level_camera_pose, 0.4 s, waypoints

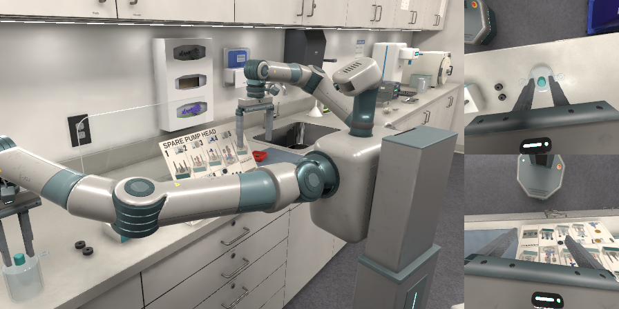R 86 380 1219, 0 100 0, -79 0 -61, 128. L -511 505 689, -1 100 0, -65 -1 -76, 38. Base. Camera 615, 0 34 94, 100 0 0
R521595555500600500421500439128 L372626422499600500435499424038 B500500500

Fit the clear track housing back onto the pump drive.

L372627422500600500435500424014
